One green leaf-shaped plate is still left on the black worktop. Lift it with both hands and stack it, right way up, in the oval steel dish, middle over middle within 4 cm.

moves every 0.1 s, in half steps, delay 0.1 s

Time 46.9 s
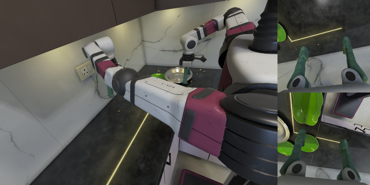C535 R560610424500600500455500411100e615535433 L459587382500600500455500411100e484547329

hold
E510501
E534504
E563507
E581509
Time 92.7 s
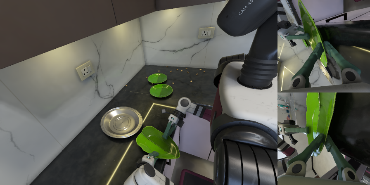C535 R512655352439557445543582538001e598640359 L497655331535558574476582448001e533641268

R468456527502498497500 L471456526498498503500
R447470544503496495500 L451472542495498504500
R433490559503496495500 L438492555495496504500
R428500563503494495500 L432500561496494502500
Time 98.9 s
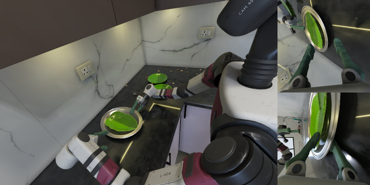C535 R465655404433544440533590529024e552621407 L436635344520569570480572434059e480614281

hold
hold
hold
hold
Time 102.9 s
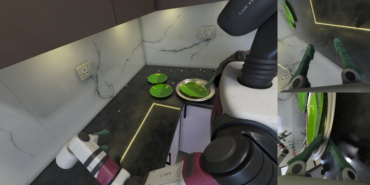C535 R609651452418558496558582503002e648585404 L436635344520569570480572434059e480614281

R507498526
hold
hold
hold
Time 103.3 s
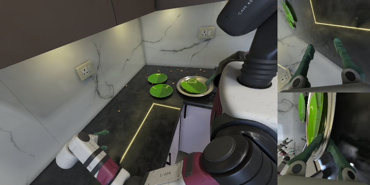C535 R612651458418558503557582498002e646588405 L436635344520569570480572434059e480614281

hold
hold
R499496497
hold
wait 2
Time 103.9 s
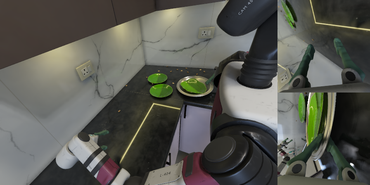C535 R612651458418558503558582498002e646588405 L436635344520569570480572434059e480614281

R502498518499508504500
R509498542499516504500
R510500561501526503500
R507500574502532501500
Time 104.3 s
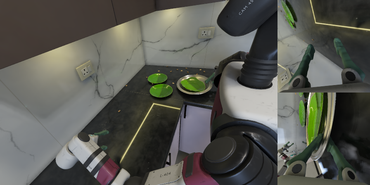C535 R613651464418557510556582493002e644591407 L436635344520569570480572434059e480614281

R504498579502536501500
R499496578501536503500
R484496580501536503500
R465498580503534502500
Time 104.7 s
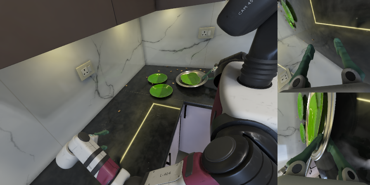C535 R613651482424557531552582478002e638596411 L436635344520569570480572434059e480614281

R440498573503528502500
R426500562504522505500
R433506547506518509500
R448512533508514513500
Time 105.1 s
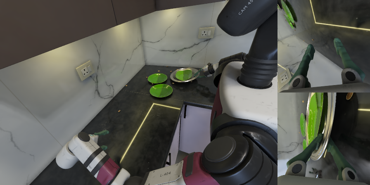C535 R600652497431555547546583469002e633598415 L436635344520569569480572434059e480614281

R464510519508510513500
R478508512508506510500
R486504507507504507500
R490502505505504503516
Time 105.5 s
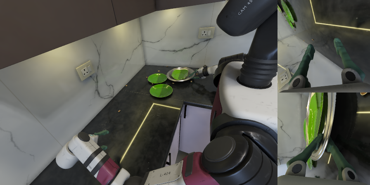C535 R593655502431548554537588470002e628604416 L436635344520569569480572434059e480614281

R493500503
hold
hold
hold
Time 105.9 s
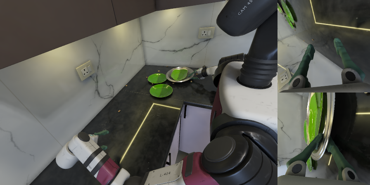C535 R592655503431547555537588470009e626606416 L436635344520569570480572434059e480614281

hold
hold
hold
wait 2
R506500494504500505500
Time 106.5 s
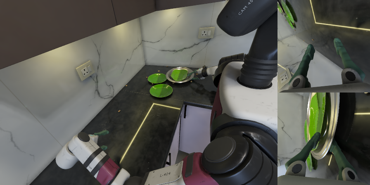C535 R592655502431547556536589471022e626606416 L436635344520569570480572434059e480614281

R513498487506500509500
R522494481
R530488476
R540490468
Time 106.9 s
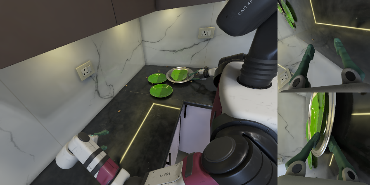C535 R595655500429542557533591473022e629606413 L436635344520569570480572434059e480614281

R547490461500500500523
R543472466
R535452472
R523442479502500501500
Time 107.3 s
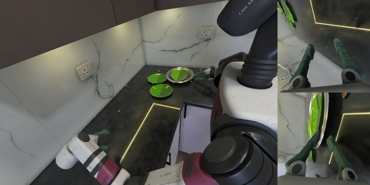C535 R604651493430542557533591473022e640597408 L436635344520569570480572434059e480614281

R513438487
R507446493500500500500
R503460495
R501478498
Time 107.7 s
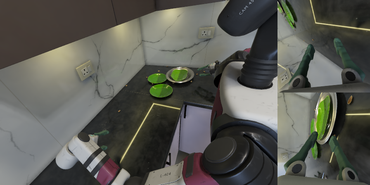C535 R608639489430542557533591474041e646576410 L436635344520569570480572434059e480614281

hold
hold
hold
hold
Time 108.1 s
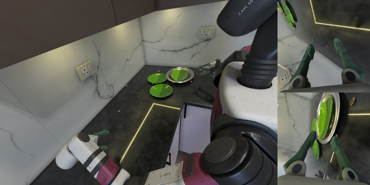C535 R608636489430542557533591474045e645571411 L436635344520569570480572434059e480614281

hold
R502500501
hold
hold
hold
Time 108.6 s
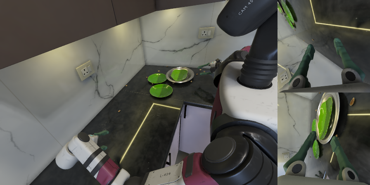C535 R609636489430542557533591474045e645572411 L436635344520569570480572434059e480614281

hold
hold
hold
hold
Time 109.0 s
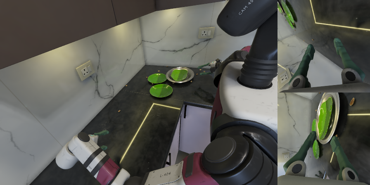C535 R609636489430542557533591474045e646572411 L436635344520569570480572434059e480614281

hold
hold
hold
hold
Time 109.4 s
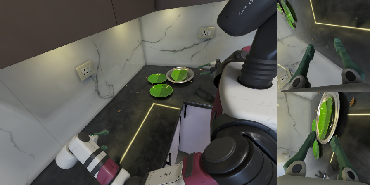C535 R609636489430542557533591474045e646572411 L436635344520569570480572434059e480614281

done
